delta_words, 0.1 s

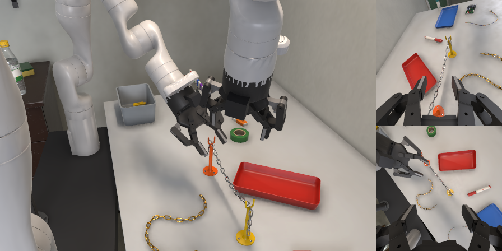R 93 330 530, 2 94 35, 92 12 -37, 85. L 54 472 684, 56 67 -50, -81 30 -51, 50. Camera 636, 0 53 85, 100 0 0

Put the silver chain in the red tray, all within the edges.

R right 0 tipaway 0 L right 9 down 32 near 13 tipaway 0
